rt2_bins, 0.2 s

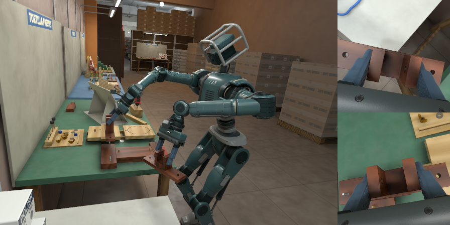R 684 -1 985, 64 0 -77, 0 -100 0, 62. L 496 423 970, 35 18 -92, 48 -88 1, 62. Base. Camera 733 1149 1387, -31 -91 -29, -95 29 8

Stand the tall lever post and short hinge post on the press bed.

0 128 128 128 128 128 128 139 128 128 128 128 128 128 139 126 132 128
